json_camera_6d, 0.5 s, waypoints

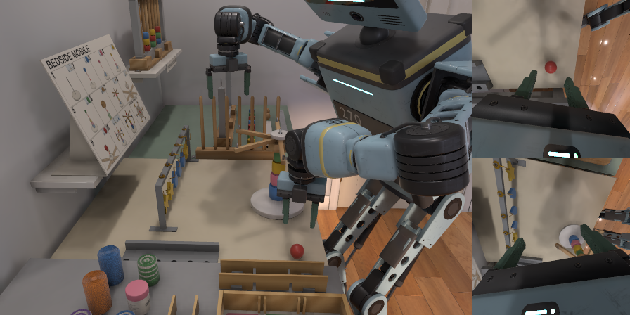R -23 -207 1198, 1 90 43, 94 -15 30, 110. L 157 156 931, 2 90 43, 96 11 -26, 55. Base. Camera 653, -1 -90 -43
{"right": {"position": [-0.023, -0.207, 1.198], "rotation": [-0.336, -0.404, 0.851, 0.942, -0.150, 0.301], "gripper": 0.110}, "left": {"position": [0.157, 0.156, 0.931], "rotation": [0.285, -0.416, 0.864, 0.958, 0.109, -0.264], "gripper": 0.055}, "base": [0.000, 0.000, 0.000]}

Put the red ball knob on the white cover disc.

{"right": {"position": [-0.024, -0.208, 1.198], "rotation": [-0.336, -0.404, 0.851, 0.942, -0.149, 0.301], "gripper": 0.110}, "left": {"position": [0.158, 0.212, 0.949], "rotation": [0.294, -0.415, 0.861, 0.956, 0.113, -0.272], "gripper": 0.055}, "base": [0.000, 0.000, 0.000]}
